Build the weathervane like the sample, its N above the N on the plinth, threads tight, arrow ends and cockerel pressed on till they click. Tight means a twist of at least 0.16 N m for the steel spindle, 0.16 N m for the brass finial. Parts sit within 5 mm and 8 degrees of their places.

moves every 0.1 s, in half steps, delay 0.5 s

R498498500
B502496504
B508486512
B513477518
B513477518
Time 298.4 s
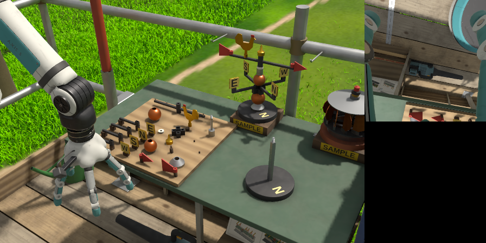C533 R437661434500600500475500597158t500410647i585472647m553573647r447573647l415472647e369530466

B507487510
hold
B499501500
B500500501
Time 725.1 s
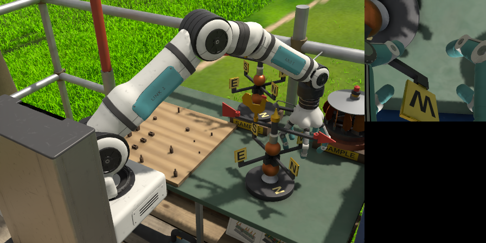C533 R588693508500600500599500510090t500447647i550484647m531542647r469543647l450484646e508580466

hold
hold
hold
hold
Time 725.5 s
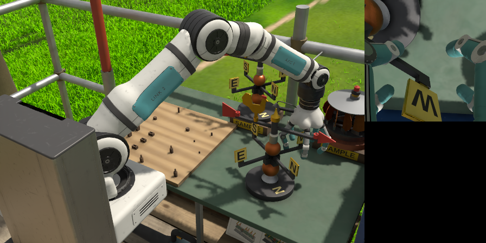C533 R588693508500600500600500510090t500447647i550484647m531542647r469543647l450484646e508580466

hold
R496500503
R495498507
R496494509
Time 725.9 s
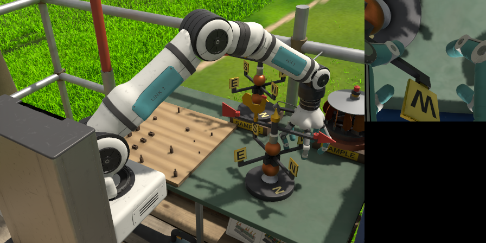C533 R588693507500600500600500510090t500447647i550484647m531542647r469543647l450484646e508580465

R495490507
R495482503
R496470499
R498448498
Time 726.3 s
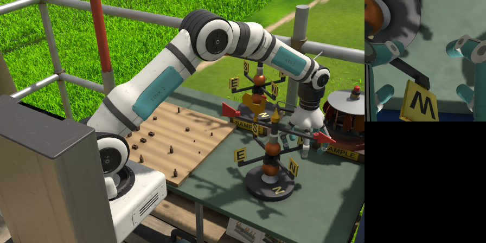C533 R588693508500600500600500510090t500447647i550484647m531542647r469543647l450484646e508580466

R500430498
R500416498
R498410498
R498408498
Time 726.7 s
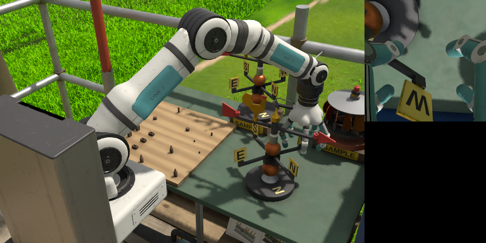C533 R587689509500600500600500510090t500447647i550484647m531542647r469543647l450484646e506579466

R497408496
R500410490
R502410481
R504418458
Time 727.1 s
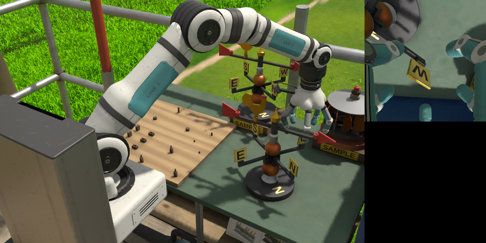C533 R587672509500600500600500510090t500447647i550484647m531542647r469543647l450484646e502573463

R505426434
R510446408
R512466391
R513480383
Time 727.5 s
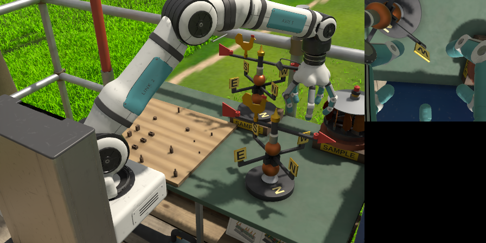C533 R588655508500600500600500510090t500447647i550484647m531542647r469543647l450484646e499569461

R513482383
R513484385
R512484391
R509488406
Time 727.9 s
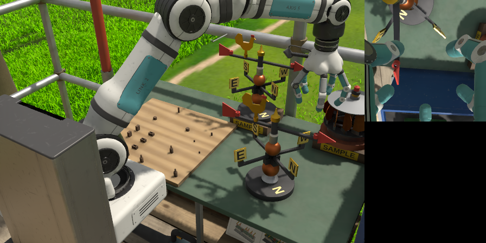C533 R590641492500600500600500510090t500447647i550484647m531542647r469543647l450484646e495564455

R507490423
R503492446
R501494467
R499496486
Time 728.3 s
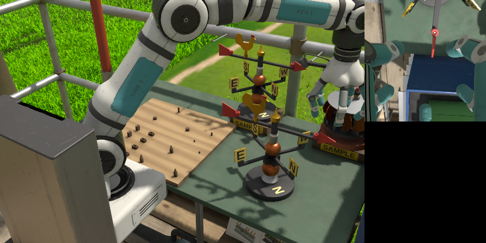C533 R594637464500600501600500510090t500447647i550484647m531542647r469543647l450484646e494560443

hold
hold
hold
hold
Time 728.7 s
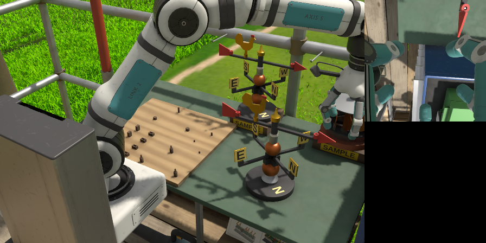C533 R596635452500600501599500510090t500447647i550484647m531542647r469543647l450484646e494560439

hold
hold
hold
hold
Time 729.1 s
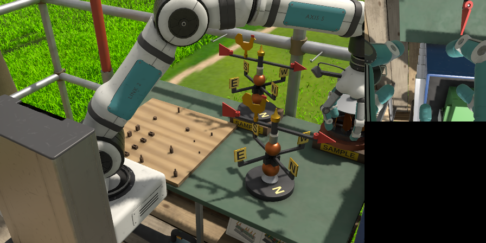C533 R596635451500600500600500510090t500447647i550484647m531542647r469543647l450484646e494560439

hold
hold
hold
hold
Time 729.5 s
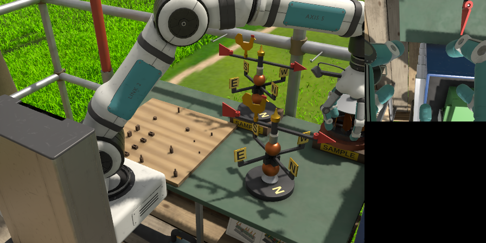C533 R596635451500600500600500510090t500447647i550484647m531542647r469543647l450484646e494560439

done
